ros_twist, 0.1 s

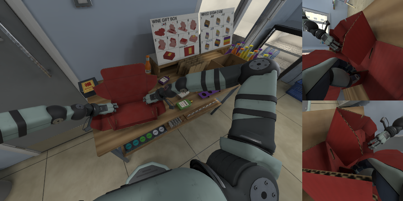R 516 -134 846, 54 -13 -83, 6 99 -11, 1, tips 19 45 99, 20 55 105, 3 62 105, -10 62 103. L 514 121 845, 53 0 -85, -1 100 -1, 4, tips 19 -38 103, 19 -47 102, 3 -62 105, -10 -62 102. Base. Camera 125 -20 1368, 59 -17 -79, -28 -96 0

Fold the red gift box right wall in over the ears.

right_twist: {linear: {x: -0.003, y: -0.003, z: -0.001}, angular: {x: 0.00, y: 0.00, z: 0.00}}
right_gripper: {position: 0.000}
right_thumb: {thumb_x: 0.000, thumb_y: 0.000, thumb_z: 0.000}
right_index: {index_x: 0.000, index_y: 0.000, index_z: 0.000}
right_middle: {middle_x: 0.000, middle_y: 0.000, middle_z: 0.000}
right_ring: {ring_x: 0.000, ring_y: 0.000, ring_z: 0.000}
left_twist: {linear: {x: 0.001, y: -0.006, z: 0.000}, angular: {x: 0.00, y: 0.00, z: 0.00}}
left_gripper: {position: 0.000}
left_thumb: {thumb_x: 0.000, thumb_y: 0.000, thumb_z: 0.000}
left_index: {index_x: 0.000, index_y: 0.000, index_z: 0.000}
left_middle: {middle_x: 0.000, middle_y: 0.000, middle_z: 0.000}
left_ring: {ring_x: 0.000, ring_y: 0.000, ring_z: 0.000}
cmd_vel: {linear: {x: 0.000, y: 0.000}, angular: {z: 0.00}}
